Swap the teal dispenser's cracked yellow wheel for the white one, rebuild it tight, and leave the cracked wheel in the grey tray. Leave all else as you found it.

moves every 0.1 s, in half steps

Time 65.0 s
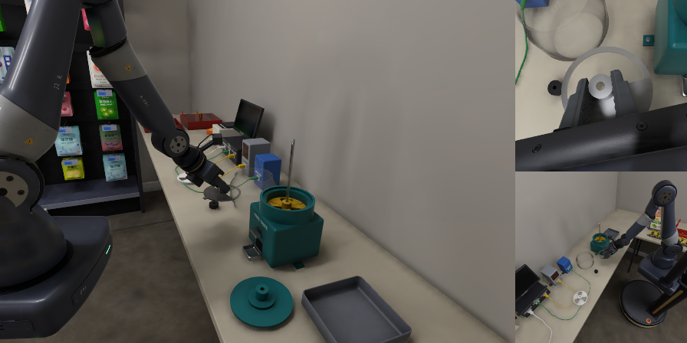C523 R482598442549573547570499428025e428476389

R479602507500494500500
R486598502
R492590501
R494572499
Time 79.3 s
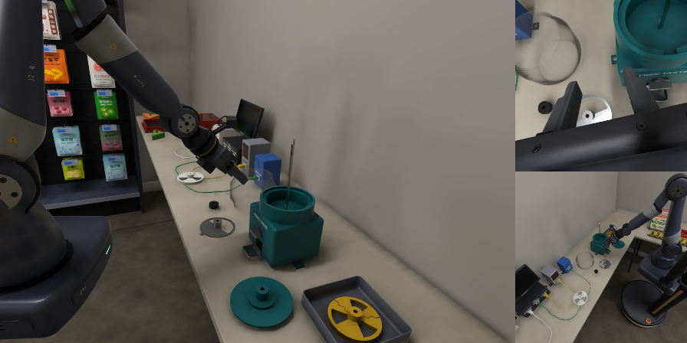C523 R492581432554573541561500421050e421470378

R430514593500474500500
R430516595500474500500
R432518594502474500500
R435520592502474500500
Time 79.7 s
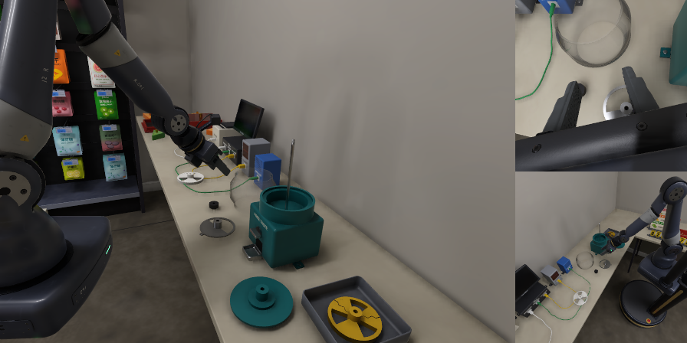C523 R477585452545573551575500434050e420472386

R435522592500476500500
R437524592500476500500
R439526592500478500500
R441528593502480500500
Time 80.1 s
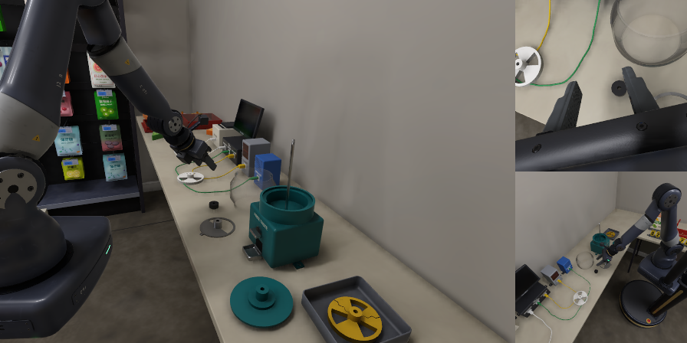C523 R464591472535573558586500448050e419477398

R443530589502480500500
R445532589502480500500
R445536589500482500500
R447538588500484500500
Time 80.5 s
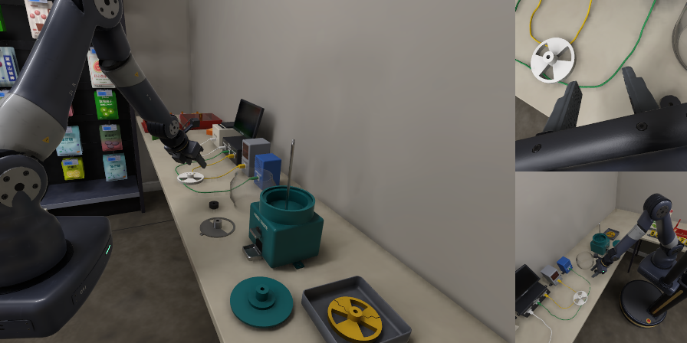C523 R453598492527573563592500461050e418485412

R451538588500486500500
R453540588502486500500
R456542585502488500500
R463540578500490500500
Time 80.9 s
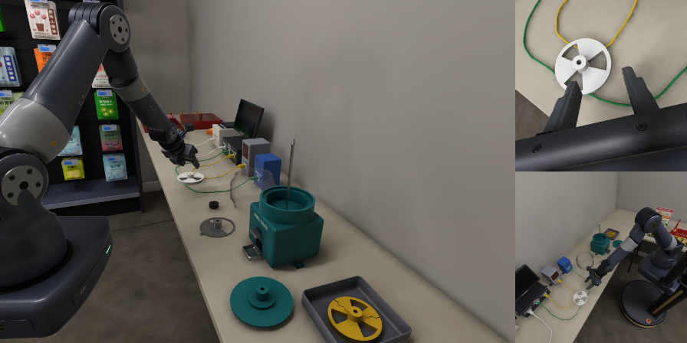C523 R443608511520573565596500471050e416496425

R474532559500492500500
R483522538
R492510517
hold
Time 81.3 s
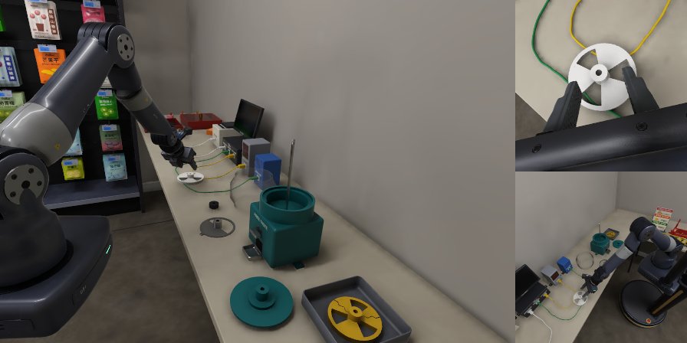C523 R439613521517573566597500474050e415504431

hold
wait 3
R503498496
hold
hold
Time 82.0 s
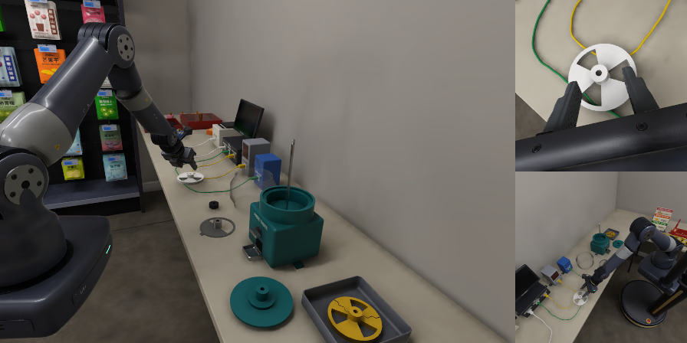C523 R439613521518573566597500474050e415504431

hold
R495514505500498500500
R494530513
R499540522
R504538529
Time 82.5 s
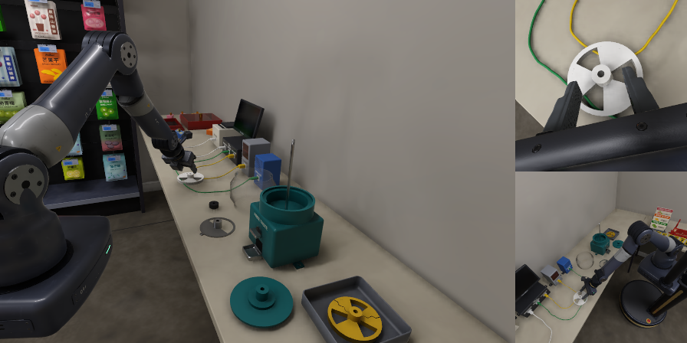C523 R439619524517573566597500475050e415509434

R506534527
R505524521
R505512511
hold
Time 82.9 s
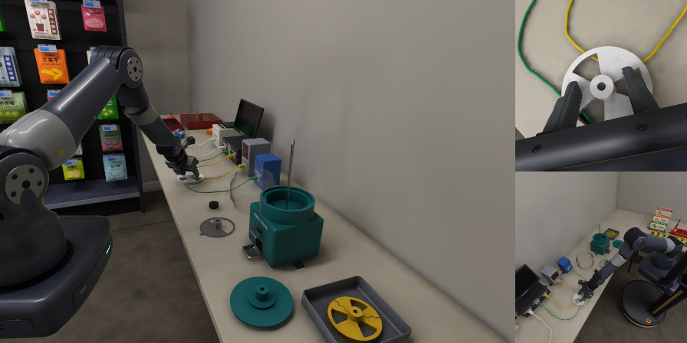C523 R440625529517573566597500475050e416516438

hold
hold
R500498498500500500467
hold
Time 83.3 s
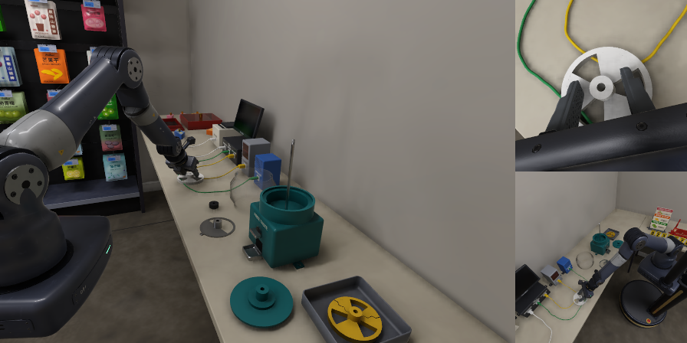C523 R440625529517573566597500475041e416516438

hold
hold
hold
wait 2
R498498498500500500493
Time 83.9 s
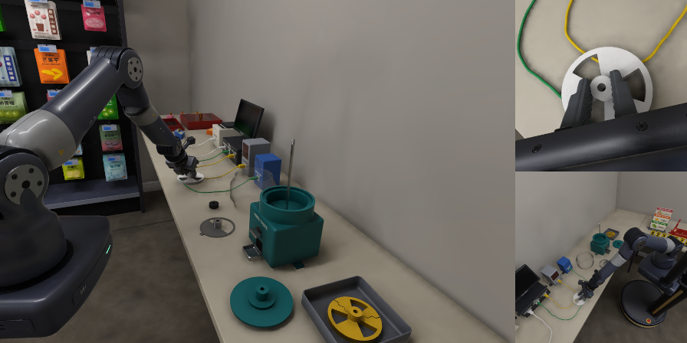C523 R440625529517573566597500475023e416516438

R498498498500500500504
hold
hold
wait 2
R500482498
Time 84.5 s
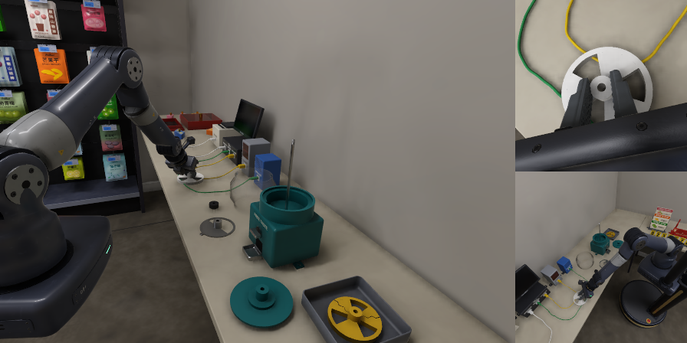C523 R440624529517573566597500475023e416516438

R503462496
R512444484500502500500
R524434469500504500500
R534424456500508500500
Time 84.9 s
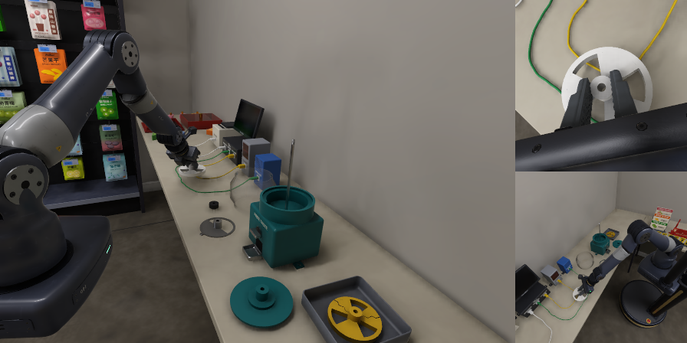C523 R443612524518573565596500473023e416507433

R542422447500510500500
R548420442500510500500
R551424440500512500500
R553426437500512500500
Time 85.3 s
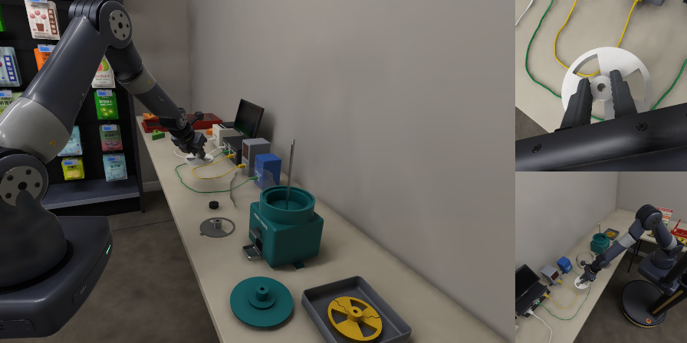C523 R453595512524573564594500465023e418493421

R553428437500512500500
R555430435500514500500
R556432433500514500500
R556436431500514500500
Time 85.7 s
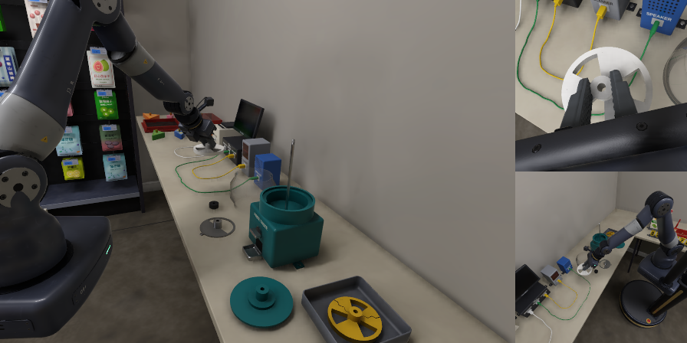C523 R465580498530573561590500456023e419482407

R556436431500516498500
R558438429500516498500
R559442427500516500500
R561442426500518500500
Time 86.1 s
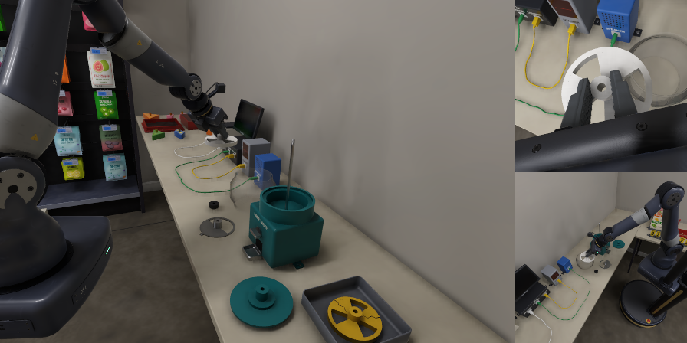C523 R478567483537573557584500445023e418475394

R561446426500520500500
R563448424500520500500
R563450422500518500500
R563452422500520500500
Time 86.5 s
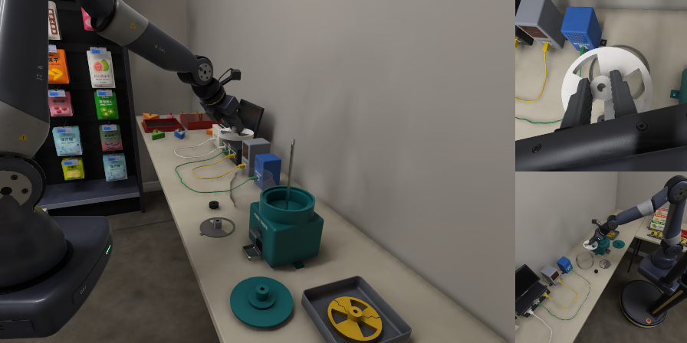C523 R492556466545573551575501434023e417470383

R563454422500520500500
R564458420500520500500
R564462418500522498500
R566466418498522498500
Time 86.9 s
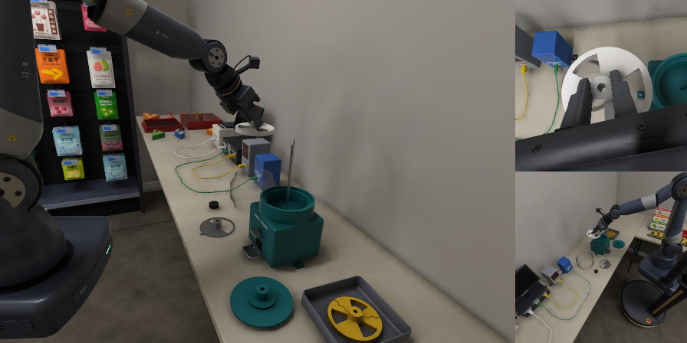C523 R506548449553573544563500423023e416468375

R566468418500522500500
R566474416500522500500
R566478414500522500500
R564484418500520500500
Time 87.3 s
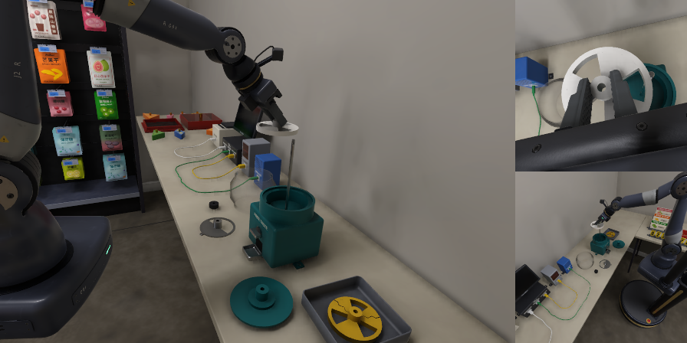C523 R520542431559573535550501414023e417468371

R557492427500518500500
R539500449498514498500
R523506469498508498500
R508504487
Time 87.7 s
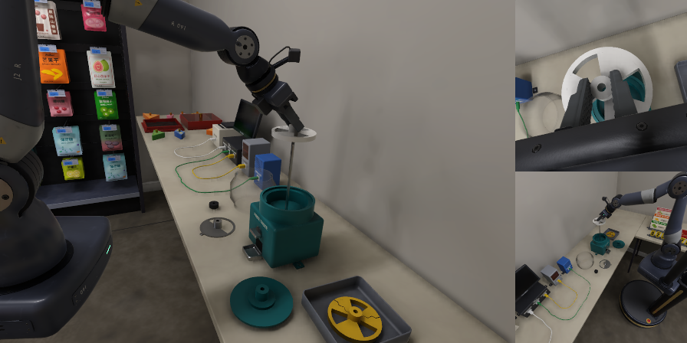C523 R528543421562573529543500410023e420469370

R501502494
hold
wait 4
R496498499
hold
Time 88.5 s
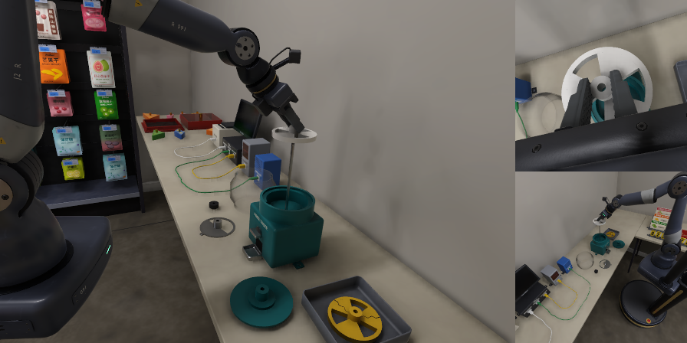C523 R528543421562573529543500410023e421469370

hold
hold
R498502498
R501504496
R501508496
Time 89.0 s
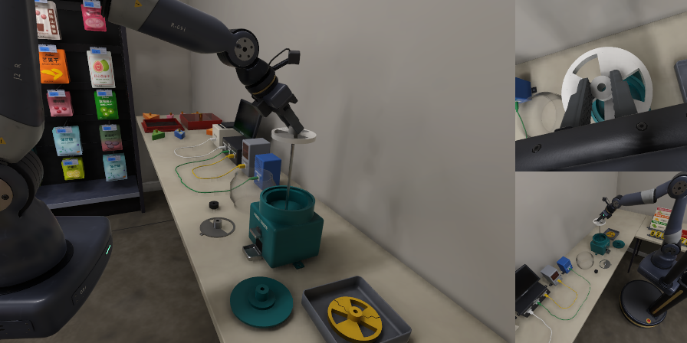C523 R528544421562573529543500410023e421469370

R498508498
R498508498
R498508498
R498508498
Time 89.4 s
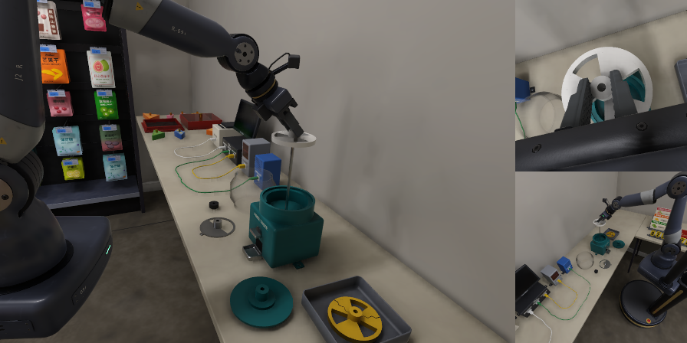C523 R528546421562573529543500410023e421469371

R498508498
R498508498
R500508498
R500508498
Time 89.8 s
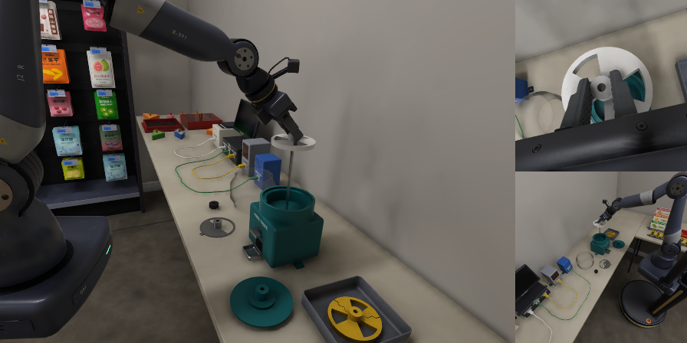C523 R528548421562573529543500410023e422469371

R498510498
hold
R498500500
hold
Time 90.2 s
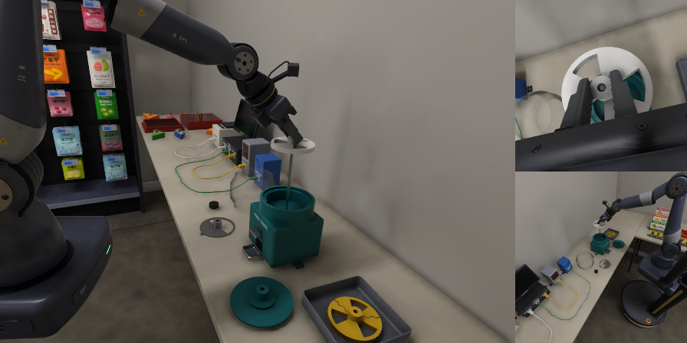C523 R528550421562573529543500410023e423470371

hold
hold
R498516498
R498538498
R498560498
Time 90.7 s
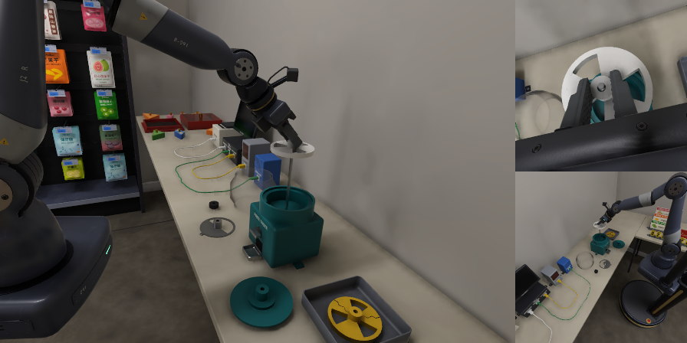C523 R528554421562573529543500410023e424470372

R498574498
R498580498
R500580498
R498582498
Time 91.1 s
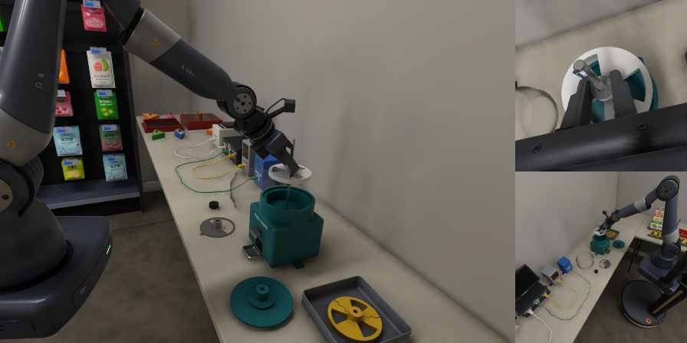C523 R528571421562573529543500410023e433474376

R498580498
R498576498
R498568498
R498552498
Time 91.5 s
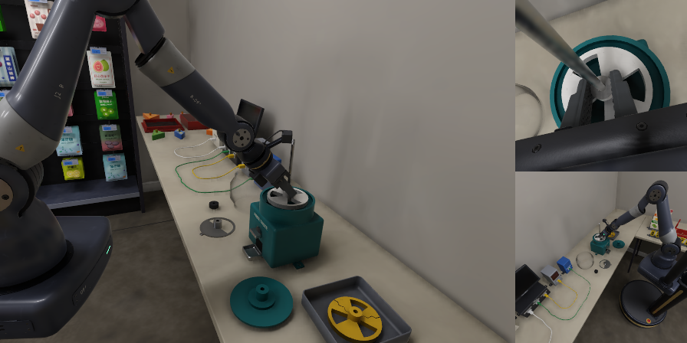C523 R528588421562573529543500410023e442480381

R498534500
R498522500
R496516497
R498508498
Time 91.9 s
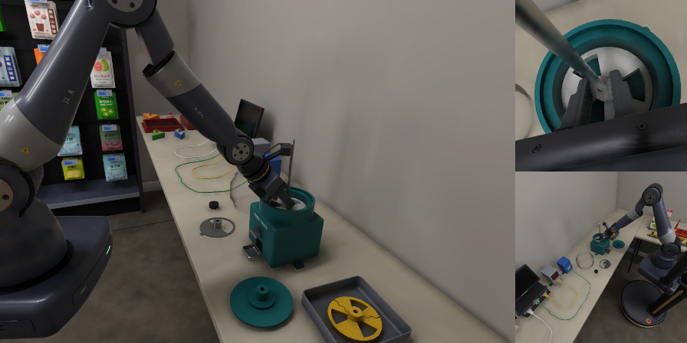C523 R528594421562573529543500410023e446483383

hold
hold
R498498498
hold
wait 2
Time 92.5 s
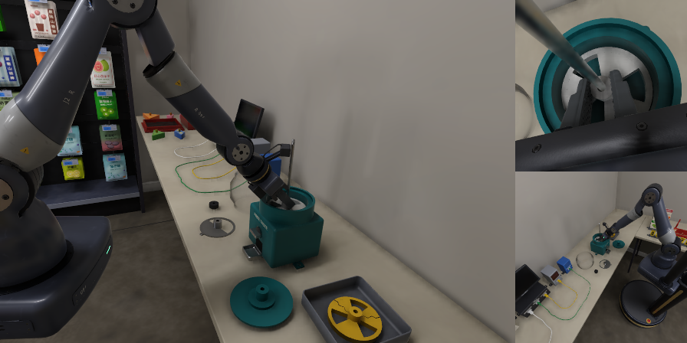C523 R528594421562573529543500410023e446483383

R498498500500500500527
hold
R498500498
hold
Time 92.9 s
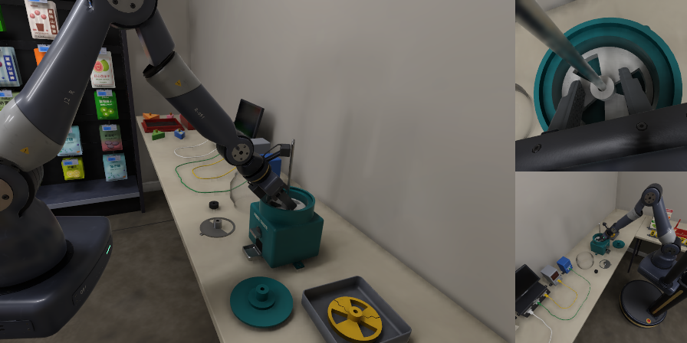C523 R528595421562573529543500410047e446483383

hold
hold
R498496498
R489486492
R478472487
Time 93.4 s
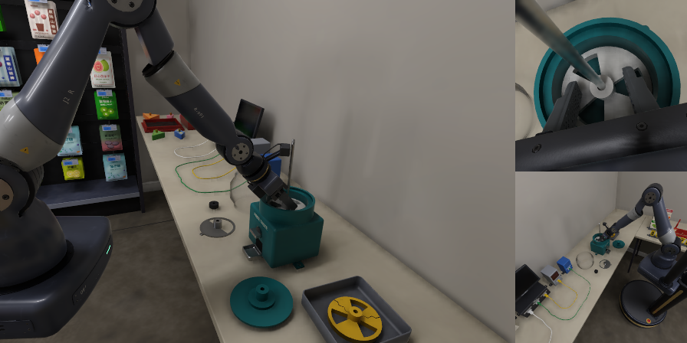C523 R527594421562573529543500410050e445483382

R466460483
R456456482
R435464487500496500500
R416482494500492500500
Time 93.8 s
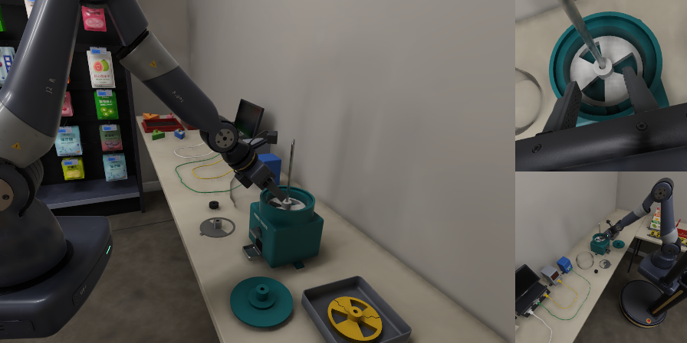C523 R517585418561573530544500410050e435475378

R408510509500488500500
R406534521500486500500
R407550529500484502500
R411558532500482502500
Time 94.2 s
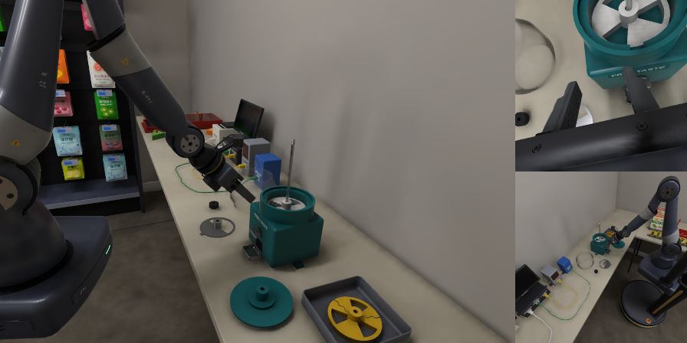C523 R497591422558573536553500415050e429474380

R414564537500480500500
R420566537502480500500
R426568536502480500500
R433566533500480500500
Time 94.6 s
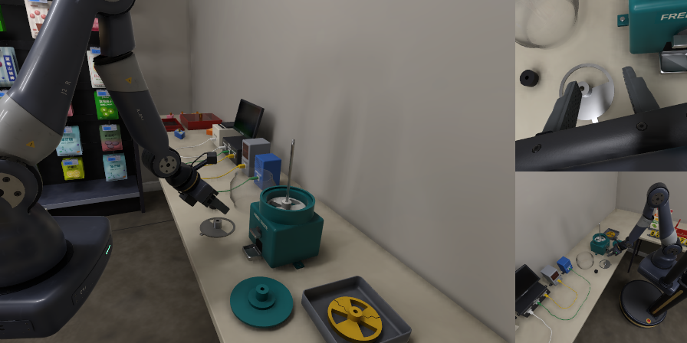C523 R479606430552573544565500424050e435480392

R448554529500484500500
R467538520500490500500
R483520510500494500500
hold
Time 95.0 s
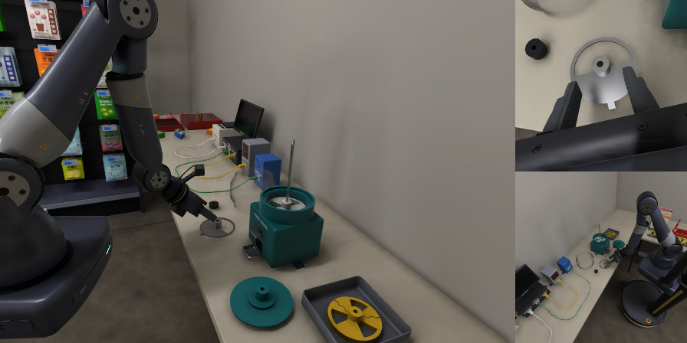C523 R471615435548573548571499430050e438488402

hold
hold
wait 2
R502498498
hold
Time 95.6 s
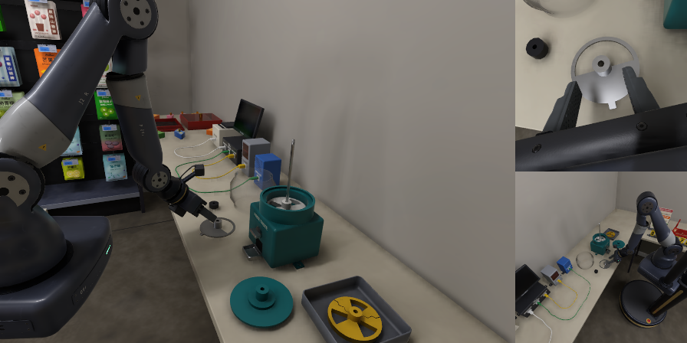C523 R471615435548573549571500430050e438488402

hold
hold
R507514505
R518528517
R525538524
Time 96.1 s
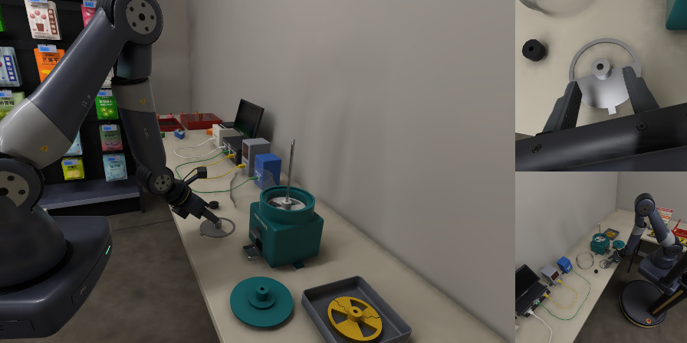C523 R473618437548573549571500430050e441491405

R525540526
R521534523
R518526517
R509514507
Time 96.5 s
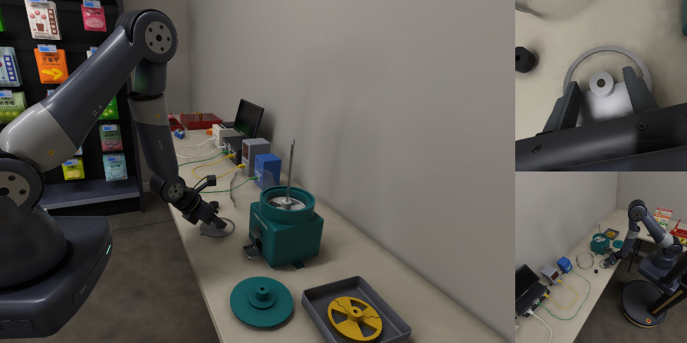C523 R478626442548573549571500430050e446499410

hold
hold
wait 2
R500498498500500500467
hold
